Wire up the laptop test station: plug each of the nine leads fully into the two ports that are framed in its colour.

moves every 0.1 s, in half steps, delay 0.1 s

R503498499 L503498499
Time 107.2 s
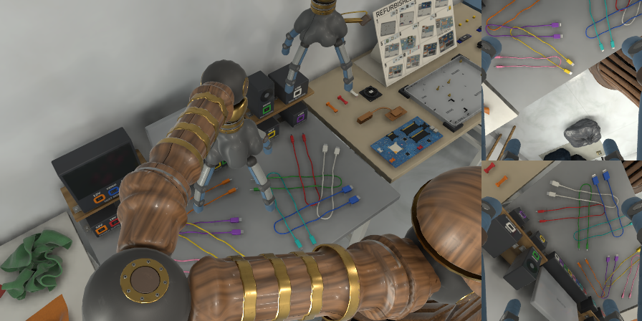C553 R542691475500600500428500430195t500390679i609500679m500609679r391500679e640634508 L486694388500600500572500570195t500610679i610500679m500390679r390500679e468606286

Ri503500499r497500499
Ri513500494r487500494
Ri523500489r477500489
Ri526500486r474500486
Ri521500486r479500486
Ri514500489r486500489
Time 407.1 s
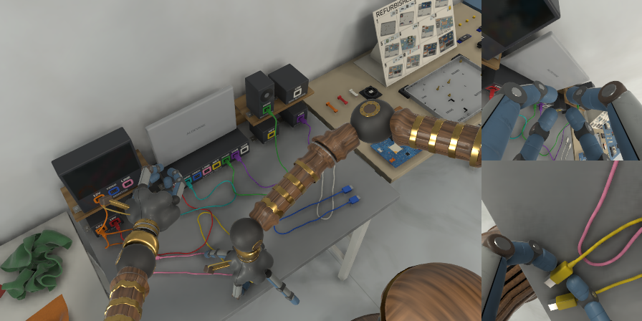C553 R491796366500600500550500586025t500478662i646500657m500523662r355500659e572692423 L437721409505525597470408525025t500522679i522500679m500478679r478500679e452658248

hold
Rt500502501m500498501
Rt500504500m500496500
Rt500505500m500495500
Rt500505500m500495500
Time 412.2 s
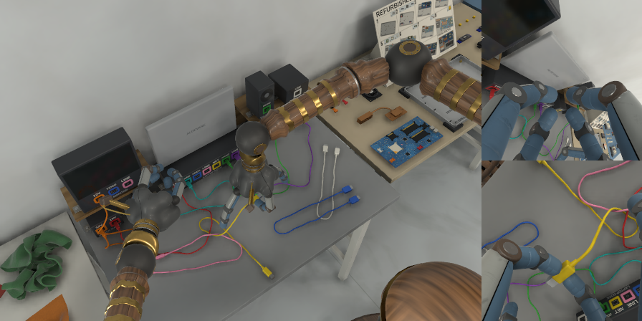C553 R497758412500600500434500575009t500486662i616500677m500515662r384500677e593668448 L437721409505525597470408525025t500522679i522500679m500478679r478500679e452659248

R505488524514456517500 L543550497501498483500
R503492519517460525500e543498526 L555566499503498479500e499548497
R503496517517464532500 L564576500508500473500e506592507
R502496516515466535500 L568578504512504468500e508604510
R499496513514466537500 L575580505515508467500
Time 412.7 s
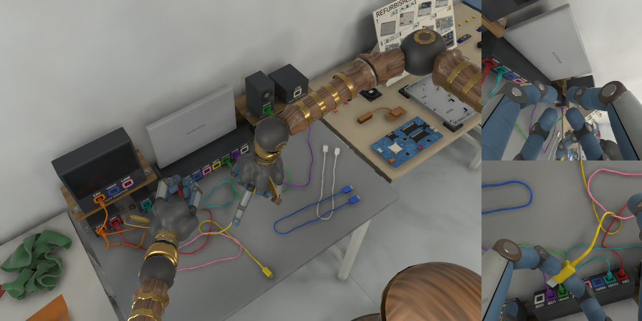C553 R496756419476596510411473537009t500486662i616500677m500515662r384500677e608666456 L451739409509519598450416521025t500522679i522500679m500478679r478500679e454683246

R497496512511466538500 L576574508514510469500
R500500511509466539500 L575562509513508475500
R498502510505466542500 L572548510514508484500
R496502509502466540500 L561530510509506491500e508548526
R494504508499468541500 L546514510e505528518
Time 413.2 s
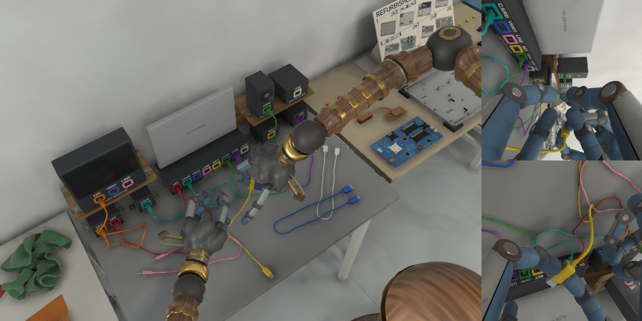C553 R493755422443582506418443508009t500486662i616500677m500515662r384500677e624672462 L469755411518504598434426515025t500522679i522500679m500478679r478500679e457700251

R492504507498468543500 L524504506
R490506507496470544500 L508498501500500500500
R488506508492474547500
R486508507489478550500
R485508504486484551500
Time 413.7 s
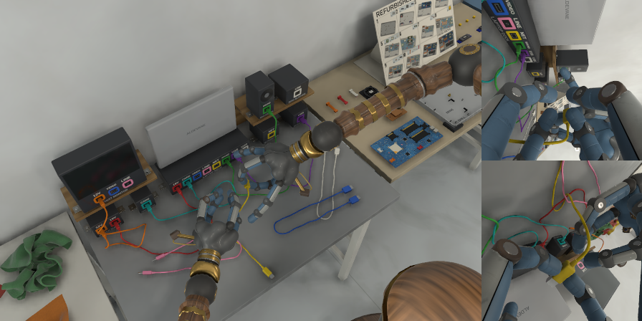C553 R489756423417553484448415489009t500486662i616500677m500515662r384500677e643688464 L475757413519502598433428515025t500522679i522500679m500478679r478500679e458704253

R484510502486490551500 L503498499
R485510500488496547500
R486510498488500541500 L504498500502502501500
R485508495491500529500 L514498504500508500500
R483506494494500519500 L525500509500514500500
